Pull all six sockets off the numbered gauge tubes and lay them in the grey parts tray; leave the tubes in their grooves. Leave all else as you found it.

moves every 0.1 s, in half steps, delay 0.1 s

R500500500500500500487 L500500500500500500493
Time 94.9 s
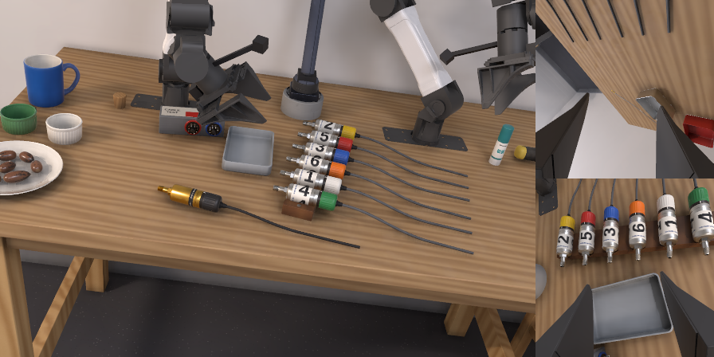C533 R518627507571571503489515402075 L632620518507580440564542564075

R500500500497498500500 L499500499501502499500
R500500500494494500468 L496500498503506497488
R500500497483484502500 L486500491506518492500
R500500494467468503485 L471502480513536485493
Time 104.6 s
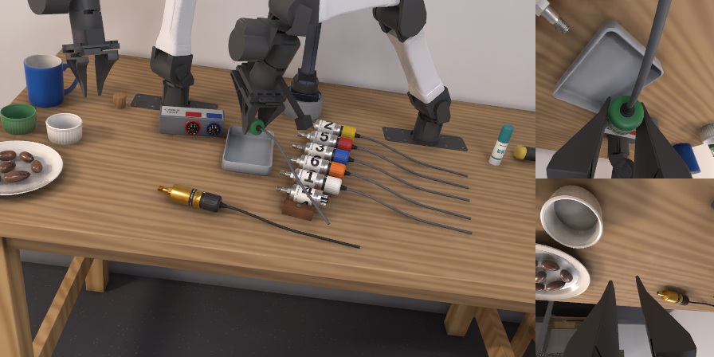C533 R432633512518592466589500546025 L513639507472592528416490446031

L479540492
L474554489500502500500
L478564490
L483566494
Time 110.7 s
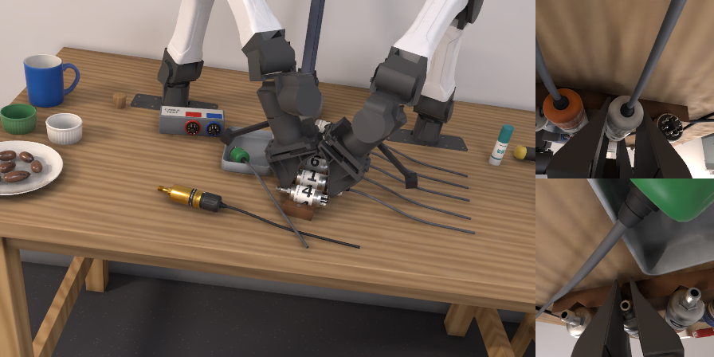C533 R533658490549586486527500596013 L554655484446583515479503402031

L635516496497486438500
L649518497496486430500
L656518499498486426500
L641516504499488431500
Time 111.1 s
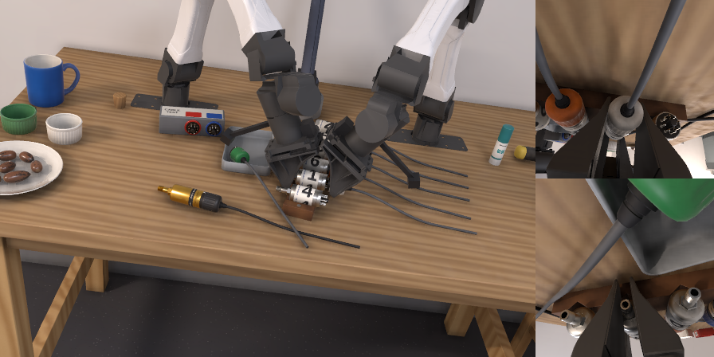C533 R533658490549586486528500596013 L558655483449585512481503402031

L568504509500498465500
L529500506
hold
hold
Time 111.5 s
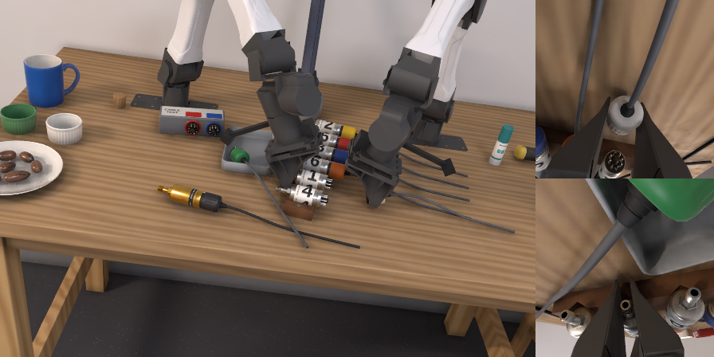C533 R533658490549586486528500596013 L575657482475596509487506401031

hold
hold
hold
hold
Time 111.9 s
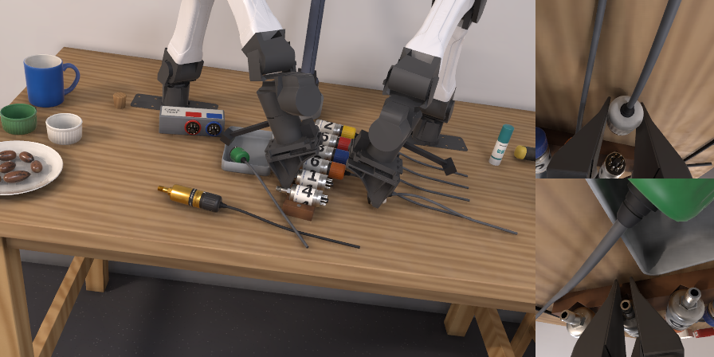C533 R533658490549586486528500596013 L575657483476597509487506401031

R500502497499500499512 L504484499
R500498497 L503468497
R501476499 L503446497
R497450500500502500500 L500430500
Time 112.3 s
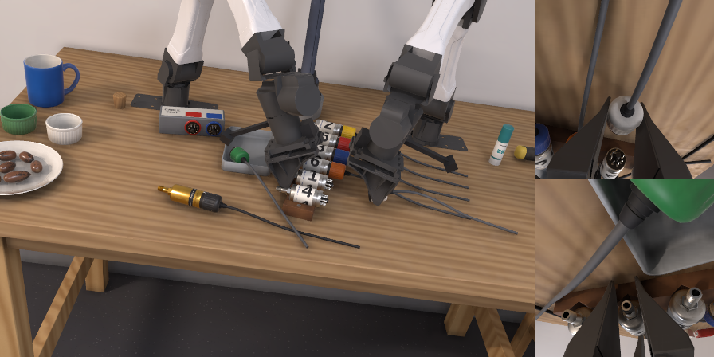C533 R533658489548586485528501596025 L575655483476597510487507401031

R466420504503510503500 L480422510
R426404514505518506500 L455428522499502499500
R386400523507528507500 L416450539499512501500
R361410529508536509500 L387476552498528504500
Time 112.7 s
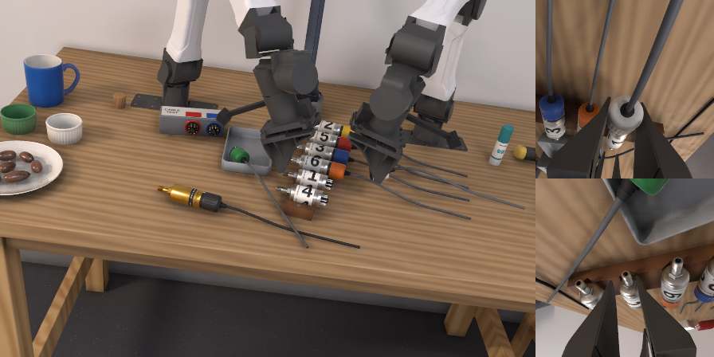C533 R527645490546587484533500594025 L572642484476597510486506401031

R349440530507540510500 L366492558498550510500
R341470531507542510500 L354500560497568514500
R343492530507542510500 L353500564495578518500
R356502529505538509500 L360500563496578520500
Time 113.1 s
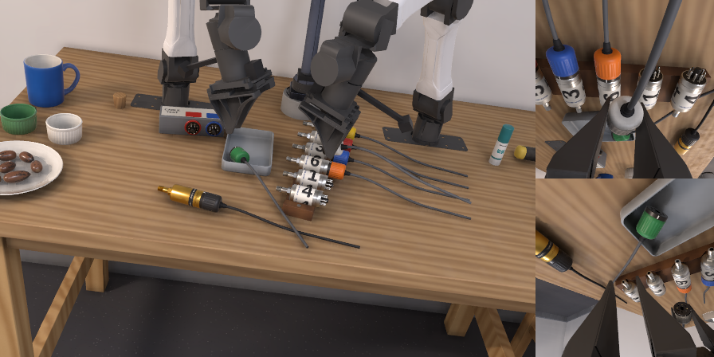C533 R500633495537590477555499584025 L548639494474595515459503409031

R390504525504528504500 L380498553496572520500
R430502518503518503500 L408498538496560520500
R464500511501510501500 L445498523498538513500
L475498512500518506500
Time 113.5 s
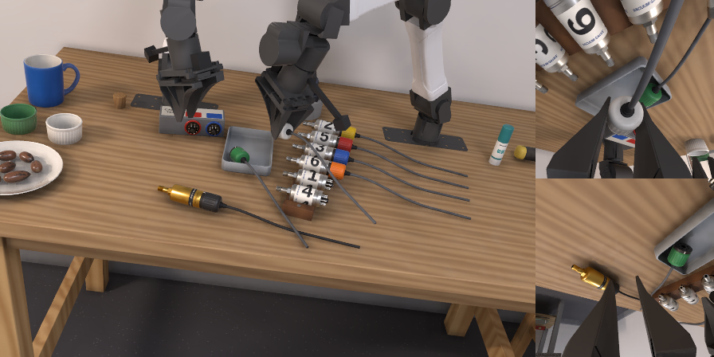C533 R478633500528592473570499571025 L526639504471592525423492437031

hold
hold
hold
hold
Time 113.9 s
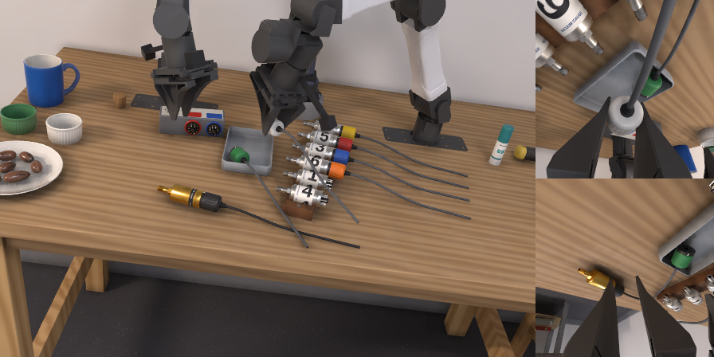C533 R477633500527592472572499570025 L523638506471592526418490443031

hold
hold
L490510501500502500500
L482522501
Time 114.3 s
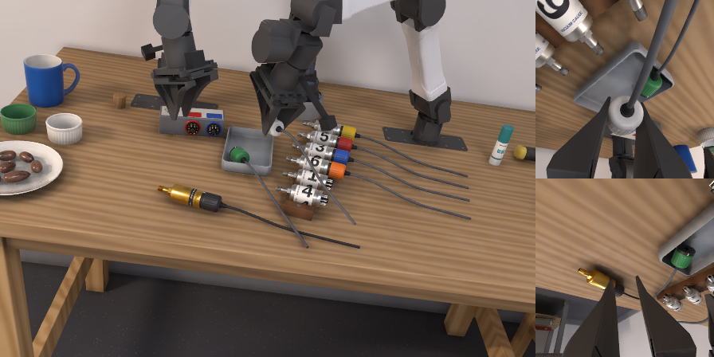C533 R477633500527592472572499570025 L523638506471592526418490443031

L476542497
L472562496
L476574497
L486572499
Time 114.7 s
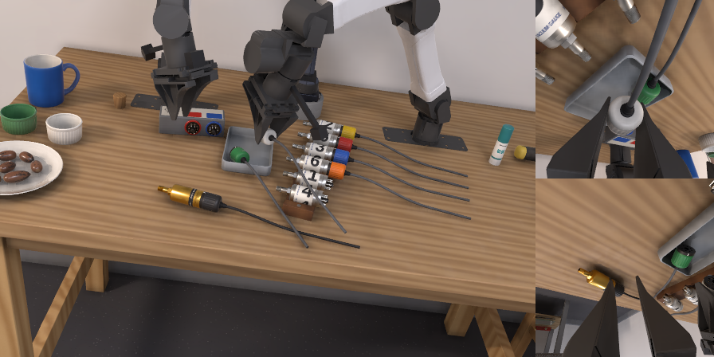C533 R477633500527592472572499570025 L519645505471592527418490444031

L492558500
L496542498500500500510
L496522498500500500506
hold
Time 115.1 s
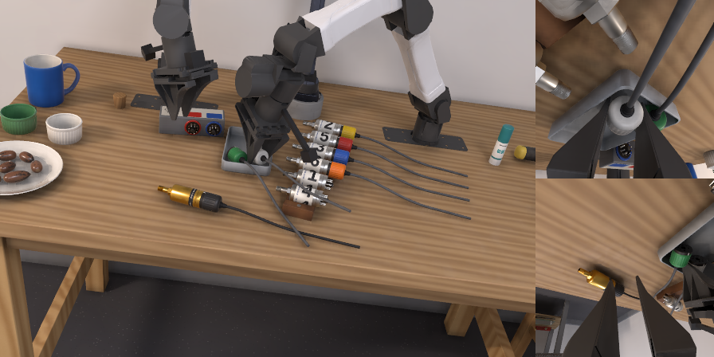C533 R477633500527592472572499570025 L517656505471592527418490444039

L500510500
hold
hold
hold
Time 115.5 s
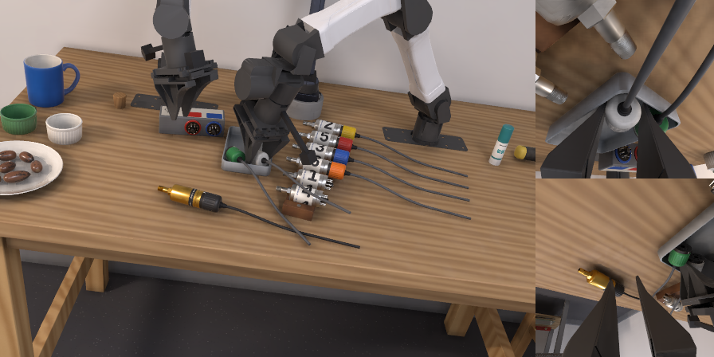C533 R477633500527592472572499570025 L517657505471592527418490444037

L500488500
L500468500
R501500501 L503444500
R507500502500496500500 L511428498500498500500
R535498506500488500500 L544428492503484503500
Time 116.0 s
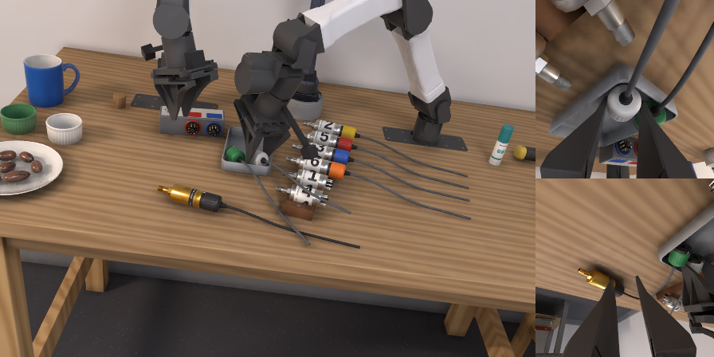C533 R477633500527592472572499570025 L517652505471592527418491444037

R570498509500478497500 L583440487506466503510
R608500515499468496500 L615462487511444503500
R634504516496462493500 L626480490517432506500
R651512514493460493500 L634494483521426508500
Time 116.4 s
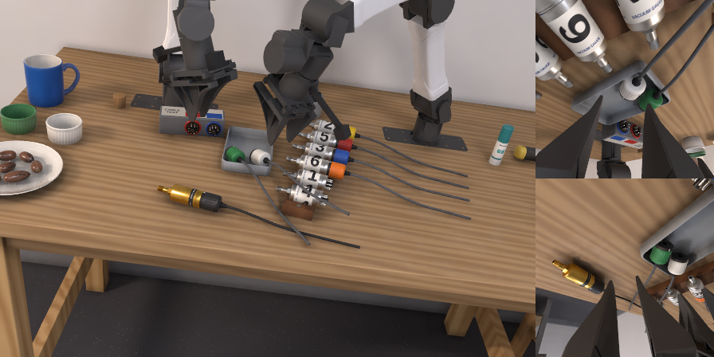C533 R488633502532592476562498578025 L530641503465591524431492429047

R660520509493458493500 L634500478522426510500
R655522507493460493500 L611502480521440508500
R640522508493466493500 L577500487517458509503
R603520506495476494500 L543498493511476506500
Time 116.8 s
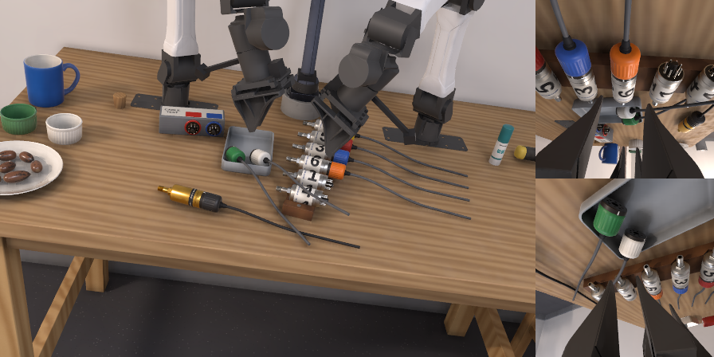C533 R517636503542589483539499592025 L554641498452586516469500405047

R561516504496486496500
R527508503
hold
R503502497500500500500
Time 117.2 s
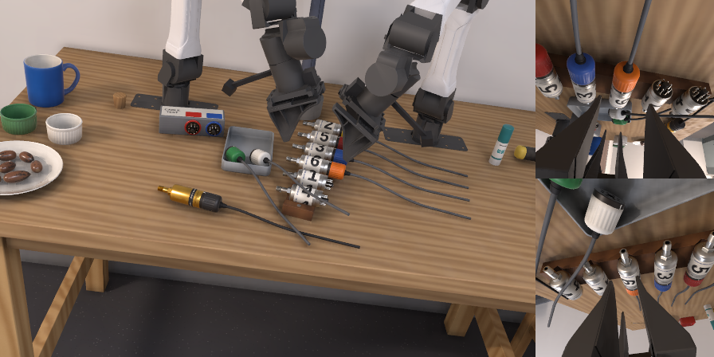C533 R531639504547587486528501596025 L559641497448584515479504402050

hold
R501500499 L500498503
R501500499 L500500503
R503510497 L498506504
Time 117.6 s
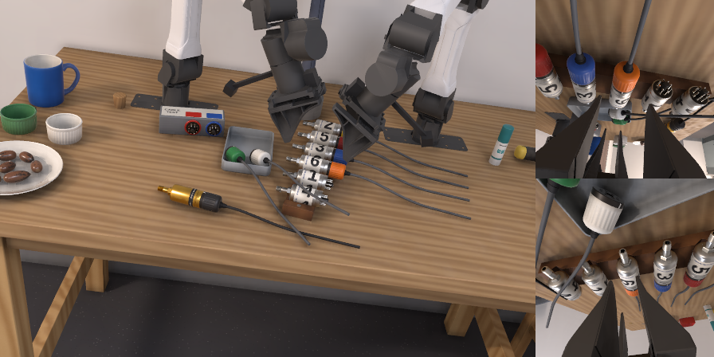C533 R531639504547587486528501596025 L559641497448584515479504402050

R507524499499500499500 L494516505501500504500
R513546496500500497500 L488534505501500507500
R517562495500502497500 L484550506501500507500
R519570497500502497500 L484558504
